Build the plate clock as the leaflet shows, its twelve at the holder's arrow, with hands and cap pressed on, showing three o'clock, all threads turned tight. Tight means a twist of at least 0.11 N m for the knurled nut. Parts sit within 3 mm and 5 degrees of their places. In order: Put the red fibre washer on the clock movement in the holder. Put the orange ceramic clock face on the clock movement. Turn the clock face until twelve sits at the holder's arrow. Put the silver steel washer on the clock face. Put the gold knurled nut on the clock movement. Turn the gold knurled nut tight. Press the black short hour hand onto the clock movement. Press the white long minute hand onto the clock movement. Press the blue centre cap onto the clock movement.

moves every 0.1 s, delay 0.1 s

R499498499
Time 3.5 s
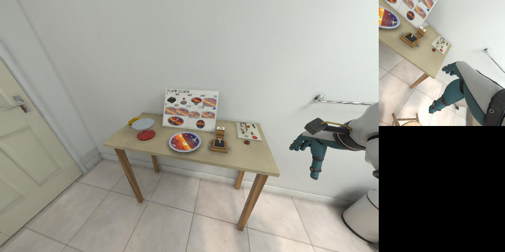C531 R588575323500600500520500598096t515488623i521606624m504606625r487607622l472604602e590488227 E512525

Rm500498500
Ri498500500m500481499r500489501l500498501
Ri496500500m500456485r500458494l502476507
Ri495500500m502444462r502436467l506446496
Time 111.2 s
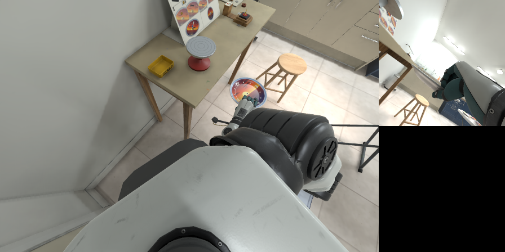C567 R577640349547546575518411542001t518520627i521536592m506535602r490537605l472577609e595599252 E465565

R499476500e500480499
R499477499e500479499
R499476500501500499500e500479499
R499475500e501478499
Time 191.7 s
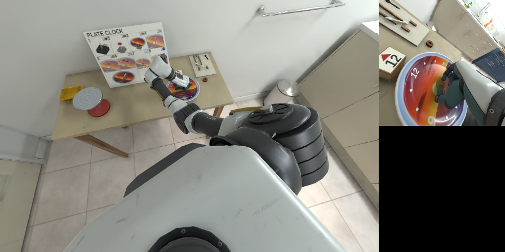C565 R489653386499600500597501526012t517527607i518565608m507545563r489543556l478542551e500610307 E465565

R501498499500444500500t500498500i500504500m500500501r500500501
R501498499501442500500i500502500m500499505r500498504l500498504
R501498500501442500500i499501500m500498507r500499504l500499504
R500498500501442500500m500498508r500499507l500499503
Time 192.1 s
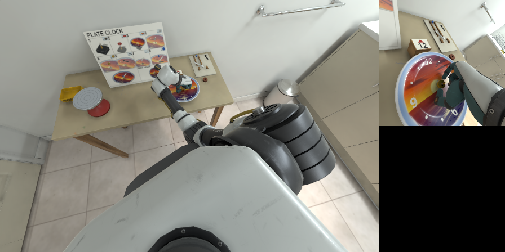C565 R490653386500600499551501586016t517525607i518569608m507544567r490541559l478540554e511621294 E465565

R500498501501443500500m500500506r500499505l501498503
R499499501500443500500m500501504r500499505l501499504
R499499500500442500500m500501503r500500502
R498498500500441501500r500500502l501500502
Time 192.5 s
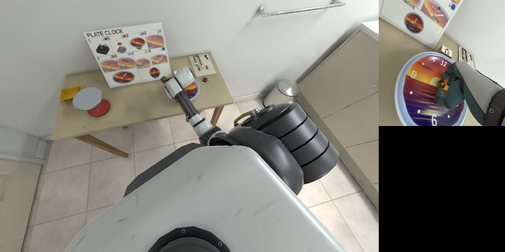C565 R489653387501600500475500597016t517525607i517569608m507544573r490540565l478539558e528624293 E465565

R499498500500442501500
R498498500499442501500
R498498500499442500500
R498498500499442501500
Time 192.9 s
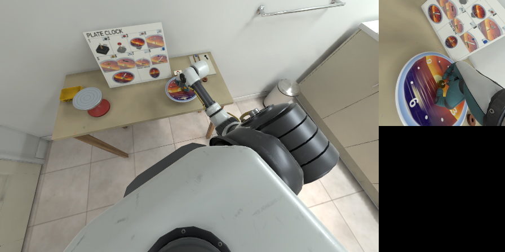C565 R489653387501600500414501550016t517525607i517569608m507544574r490540566l479539559e542618305 E465565

R498498499499442501500
R498498499499442501500
R498497499499443500500
R498497498499444500500
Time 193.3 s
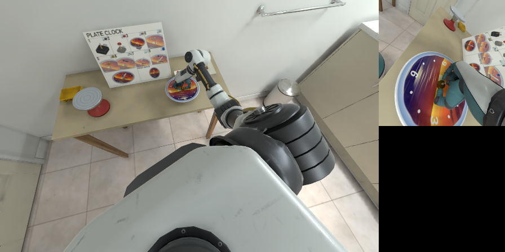C565 R488653387501600501403501475016t517525607i517569608m507544574r490540566l479539559e535608321 E465565

R498497497499449500500
R499498497499455500500
R500497497500471500500
R500497497500486500500
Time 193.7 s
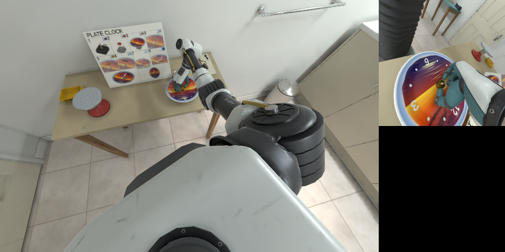C565 R488653387500600500434500425016t517525607i517569608m507544574r490540566l479539559e519594331 E465565

hold
hold
hold
R499498499500504500500t500505500i500494500
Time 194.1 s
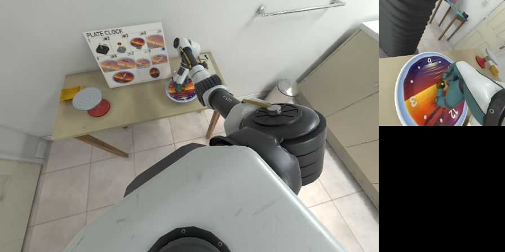C565 R488653387500600500436500423016t517525607i517569608m507544574r490540566l479539559e517593332 E465565

R499497499500509500500
R501498499500516500500
R501498498501523500500t500499500i501494500
R502499499501536500500t500497499i501494499
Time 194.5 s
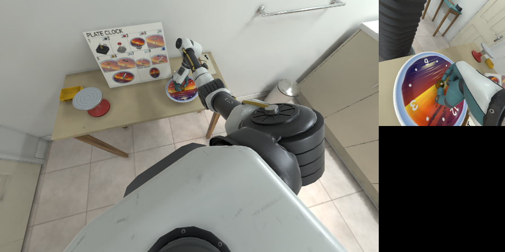C565 R488653387500600500422500437009t517529607i518563609m507544574r490540566l479539559e524599329 E465565

R501499499500547500500t501501499i501496498r500500499
R502499499500554500500t501506497i501494496m500500497r500500497l500501498
R502499500500557500500t501509497i501492495l501500497
R502499499500558500500m500500497r500500497
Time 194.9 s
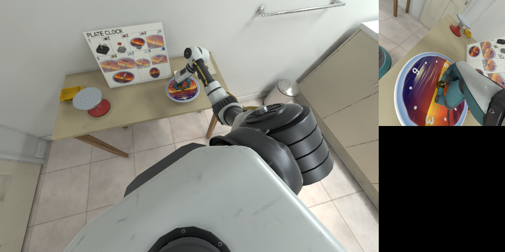C565 R488653387501600500400501500008t517529606i518562608m507544572r490540564l479539557e540611316 E465565

R501499499501559500500t501508497i502488495m500500497r500500497l501501498
R501499498501558500500m500500497l501500498
R501499498501558500500i502488494m500500497r500500497l500500498
R501500498501558500500m500500497l500500498
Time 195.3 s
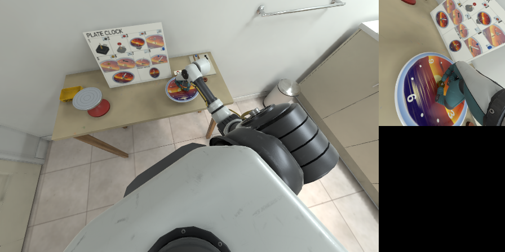C565 R489653387500600499430500571008t517530607i518562609m507544569r490540561l479539555e540621301 E465565

R500500498501558499500m500500497r500501497l500500498
R500500498500559499500
R500500498500558499500t500508496m500500497r500501497l500501498
R500500498500558499500
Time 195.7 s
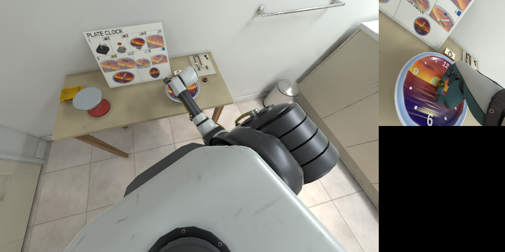C565 R489653387499600500502500600008t518530607i518562609m507544565r490541558l479540553e523624292 E465565

R499500498500558498500
R499500497500558498500m500501498r500501499l500501499
R499499497500558499500
R498499498500558499500
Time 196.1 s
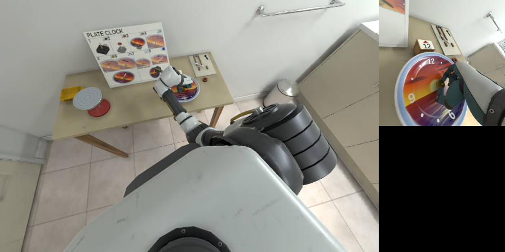C565 R490653386499600500572500570008t517530607i518562609m507545563r490542557l478541551e507618297 E465565

R498499498499558499500r500501499l500501500
R498499498499554499500
R498499498499546499500
R499499498500529499500
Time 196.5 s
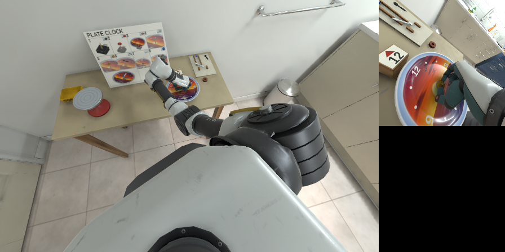C565 R489653386500600500600500505008t517530607i518562609m507545562r490543556l478542551e497605312 E465565

R499499498500513500500
hold
hold
R500499499499496500500t500506497i502490495
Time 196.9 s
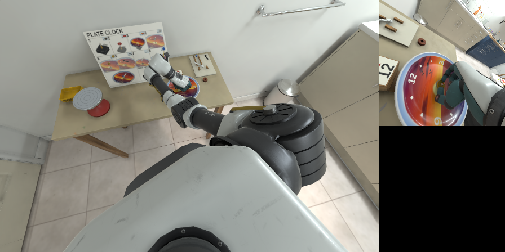C565 R489653386500600501600500493008t517530607i518562609m507545562r490543556l478542551e496603314 E465565

R500499499499491500500t500502499i501496498
R500499499500484500500t500499500i500501500
R500499499500477500500t500497500i500503500
R501500499500463500500t499494500i499505500
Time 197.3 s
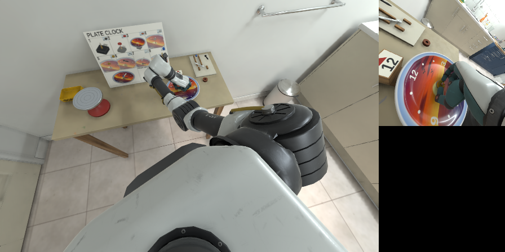C565 R489653386500600500599500512010t518529607i518564609m507545562r490543556l478542551e498607310 E465565

R501499500500451500500t499494500i499507499m500499505r500498503l500500502
R501498499501443500500t499498500i499504499m500498507r500498506l501498505
R501497500501442500500t500501500m500498508r500498506l501497505
R501498500501443500500i500499500m499500506r500499503l501498505
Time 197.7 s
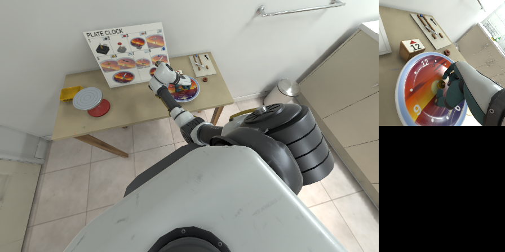C565 R489653386500600499567501574016t517525607i517569608m507543569r490540561l478540555e508619296 E465565

R501498501500442500500m499501505r500500502l500500503
R500499500500442500500r500500502l500500502
R499499500500442500500l500500502
R499499500500442501500r500500502
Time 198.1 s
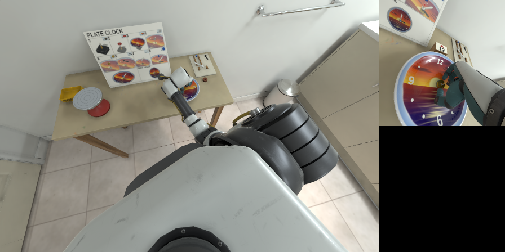C565 R490653387501600499495501600015t517526607i517569608m506544574r490540563l478539558e524624292 E465565

R499498501500442501500i500500499r500500502
R499498500500442501500r500500502
R498498500500442501500
R498498500499442501500
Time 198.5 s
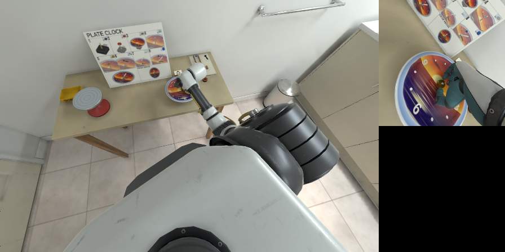C565 R489653387501600500425500566015t517526607i517569608m506544574r490540566l478539559e541620302 E465565

R498498500499442501500
R498498500499442501500
R498498499499443501500
R498497499499444500500
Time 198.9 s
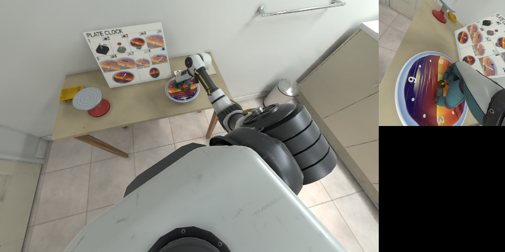C565 R488654387501600501400501494015t517526607i517569607m506544574r490540566l478539559e539611317 E465565

R498497498499446500500
R498497498499450500500
R499497497499455500500
R499497497500469500500
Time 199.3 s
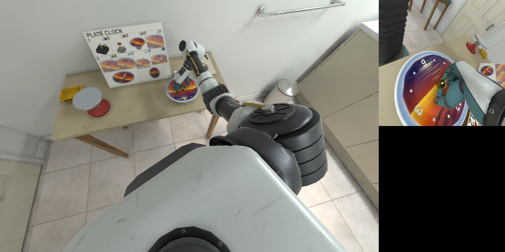C565 R488654387500600500426500432015t517526607i517569607m506544574r490540566l478539559e521597330 E465565

R500497497500485500500
hold
hold
hold
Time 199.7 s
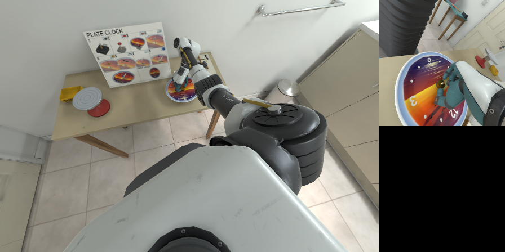C565 R488653387500600499436499423015t517526607i517569607m506544574r490540566l478539559e517593332 E465565

R499498498501504500500t501505500i501495500
R499498498501508500500
R501498498500516500500
R501498499500523500500t499498500i500495500
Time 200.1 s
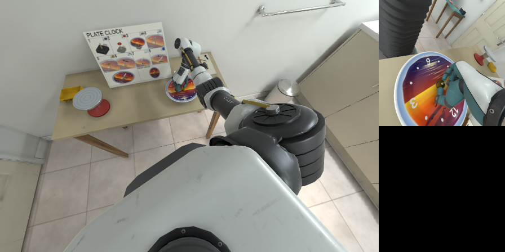C565 R488653387500600500428500430010t518529607i518564608m506544574r490540566l478539559e521597330 E465565

R501499499500536500500i500495500
R501499499500547500500t500499499i500498499
R502499499500555500500t501504498i501496498m500500498r500500498l501500498
R502498500501558500500t501509497i501494496m500500497r500500497
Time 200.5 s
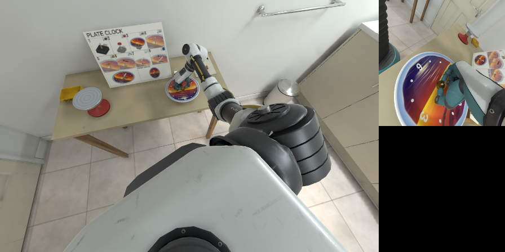C565 R488653387501600500402501481010t517528606i518562607m506544573r490540566l479539559e536609320 E465565

R501498500501558500500t501508497i501493496l501500497
R501499499501558500500t501509497i502491496m500500497r500500497
R501499499501558500500i502490496m500500497r500500497l500500498
R501499499500558500500l500500498
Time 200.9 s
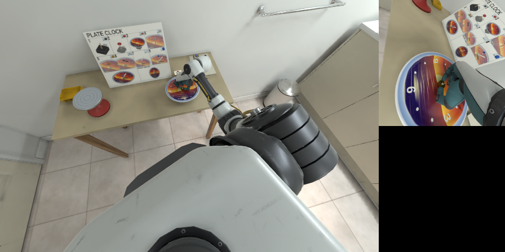C565 R489653387501600500417501556008t517530606i519563608m506544569r490540562l479540556e542619304 E465565

R501499498500558500500m501500497r500500497l500500498
R501500498500559500500
R501500498501559499500m500500497r500501497l500501498
R500500498500558499500
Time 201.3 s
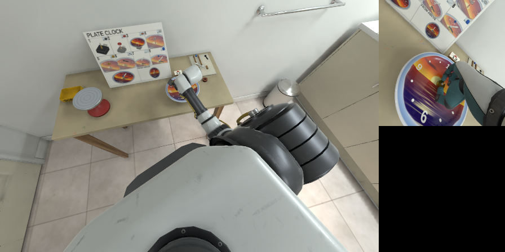C565 R489653387499600500482500598008t518530607i518562608m507544566r491540559l479540554e528624293 E465565

R500500498500557498500m500500497l500501498
R500500498500558499500m500501498r499501498l500501498
R499500498500558499500
R499500498499558499500
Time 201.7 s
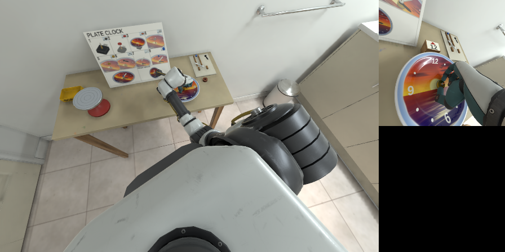C565 R490653387499600500558500582008t518530607i518562608m506544563r490541556l478541551e510620295 E465565

R499500498499557499500t501509496m500501499r500502499
R498500498499557499500
R498499498499554499500
R499499498499547500500
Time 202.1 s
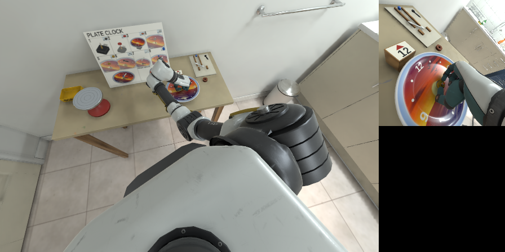C565 R489653386500600501598500520009t517530607i518563608m506545563r490543556l478541551e499609309 E465565

R499499498499530500500
hold
hold
hold
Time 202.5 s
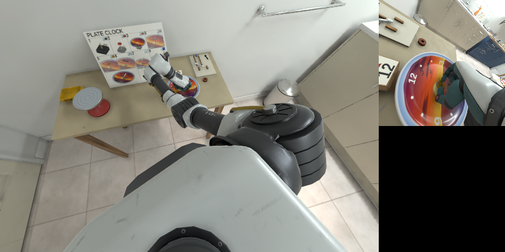C565 R489653386500600500600500493009t517530607i518562608m506545563r490543556l478541551e497603314 E465565

R500499498500496500500t501505498i501494498
R500499498500491500500t500501500i500499500
R500499498500484500500t500498500i500502500
R500500499499476500500t499496500i500504500
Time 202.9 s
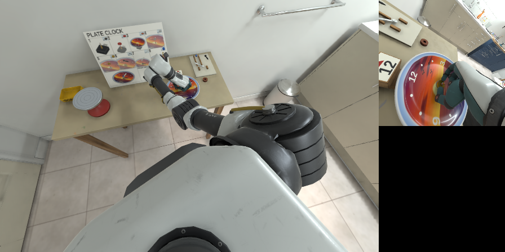C565 R489653386500600500600500504010t518530607i518563608m506545563r490543556l478541551e498605312 E465565

R500500499500463500500t499495500i500505500
R501499499500451500500
R501498499500444500500t500499500i499502500m500499504r500499502l500499502
R501498500501443500500m500499506r500498506l500498505
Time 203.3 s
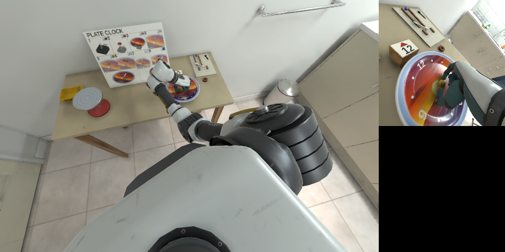C565 R490653386500600499580501560017t517525607i518568608m506545563r490543556l478541551e505616299 E465565

R501498500501442500500r500499505l500499504
R501498500501443500500m500500506r500499503
R500498501500442500500m500500505r500498504l501500502
R499499501500442500500m500499505
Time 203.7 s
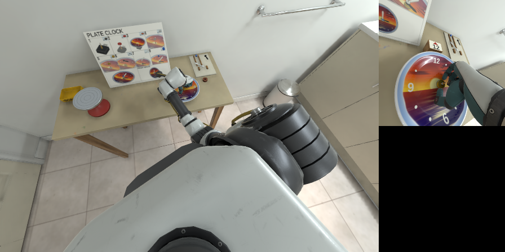C565 R490653387500600500514500599016t517525607i517568608m506544571r490541561l478540555e520623292 E465565

R499499501500442501500l500500502
R499499500500442501500r500500502l500500502
R498498500500442501500m500500501
R498498500499442501500
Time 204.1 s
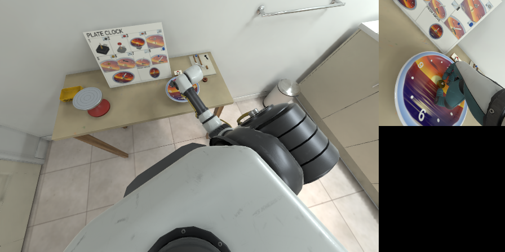C565 R489654387501600500439500580015t517525607i517568608m506543574r490539565l478540558e538622298 E465565

R498498500499443501500r500501501l500500501
R498498500499442500500
R498498499499442501500
R498497499499442501500l501499501
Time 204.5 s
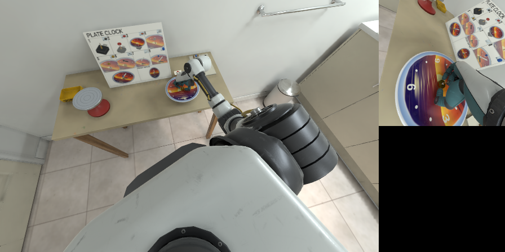C565 R488654387501600501401501514015t517525607i517568608m506543574r490540566l478540559e541613313 E465565

R499497498499444501500
R498497498499446500500
R498497498499450500500
R498497497499456500500
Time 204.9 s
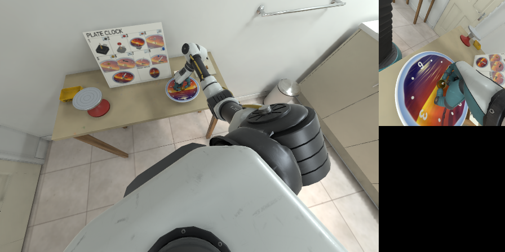C565 R488654387500600500417500444015t517525607i517568608m506543574r490540566l479539560e526601327 E465565

R499497497500469500500
R500497497500485500500
hold
hold
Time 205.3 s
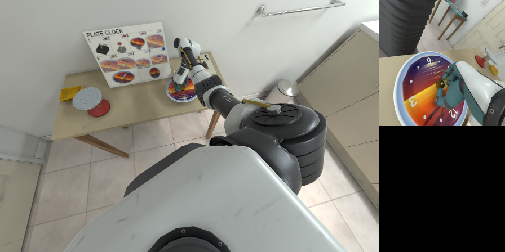C565 R488653387499600500436499423015t517525607i517568608m506543574r490540566l479539560e518593332 E465565

hold
R499498499500504499500t500505500i500494500
R499498499500508499500
R500498498500516500500
